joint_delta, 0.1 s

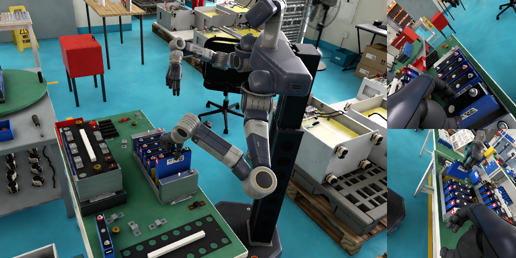R joints 65 70 -69 97 105 -94 -58, 414 -226 234, 0 0 -100, 0 100 0, 35, tips 15 22 125, 24 71 126, 6 72 125, -10 40 66, -22 39 60. L joints 87 59 -79 117 85 -80 -33, 378 240 188, 3 0 -100, -54 84 -1, 24, tips 15 -26 124, 24 -65 126, 5 -65 126, -10 -43 56, -22 -42 51. Torso joints 612. Base. Camera 290 1222 962, 1 -83 -55, -100 -5 6

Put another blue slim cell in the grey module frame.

R501500500501500500500499t500500500i500501500m500500500r500500499l500500500 L510481475493482506480485t503467488i497518493m500517493r500501500l501501501 B500500500
